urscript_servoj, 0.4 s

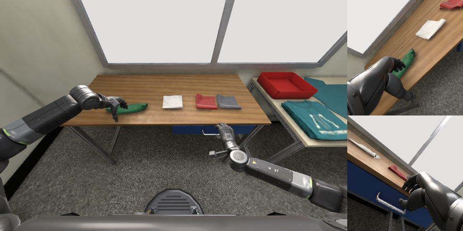R joints 17 59 -62 113 -45 -52 105, 453 -261 856, 62 0 -78, 78 0 62, 29, tips 15 25 125, 21 69 125, 4 68 125, -13 69 122, -28 71 110. L joints 56 62 -59 106 57 -61 32, 502 289 971, 0 0 -100, -98 21 0, 83, tips 15 2 125, 21 -96 126, 4 -95 125, -12 -96 122, -28 -97 106. Torso joints 356. Base. Head 0 49. Camera 72 0 1446, 66 0 -76, 0 -100 0
servoj([0.3005, 1.0244, -1.0864, 1.9737, -0.7781, -0.8990, 1.8295]) # right
rq_move(179) # right
set_thumb([0.015, 0.025, 0.125]) # right
set_index([0.021, 0.069, 0.125]) # right
set_middle([0.004, 0.068, 0.125]) # right
set_ring([-0.013, 0.069, 0.122]) # right
set_little([-0.028, 0.071, 0.110]) # right
servoj([0.9773, 1.0806, -1.0339, 1.8568, 0.9892, -1.0711, 0.5498]) # left
rq_move(35) # left
set_thumb([0.015, 0.002, 0.125]) # left
set_index([0.021, -0.096, 0.126]) # left
set_middle([0.004, -0.095, 0.125]) # left
set_ring([-0.012, -0.096, 0.122]) # left
set_little([-0.028, -0.097, 0.106]) # left
set_torso([0.356])
set_base([0.000, 0.000, 0.0000])
set_head([-0.0013, 0.8487])

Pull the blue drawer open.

servoj([0.2138, 0.8713, -1.0844, 1.7127, -1.1836, -0.8975, 2.1139]) # right
servoj([0.9762, 1.0803, -1.0345, 1.8562, 0.9877, -1.0698, 0.5501]) # left
rq_move(34) # left
set_middle([0.004, -0.096, 0.125]) # left
set_ring([-0.012, -0.097, 0.122]) # left
set_base([0.000, 0.000, -0.0001])
